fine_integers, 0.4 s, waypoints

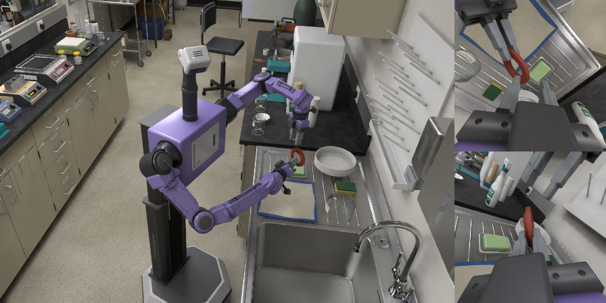R 424 290 183, 7 100 0, 72 -5 69, 13. L 398 346 260, -1 0 -100, -83 56 1, 36. Base. Camera 866 -1101 1233, -41 71 -58, 85 52 4
42408,29002,18307,-8079,-17382,-17959,1339,39769,34604,26040,14669,-27730,-95,3634,0,0,0

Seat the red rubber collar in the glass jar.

42405,28994,18363,-1941,-21958,-22094,0,39774,34612,26078,14671,-27732,-90,3634,0,-1,1
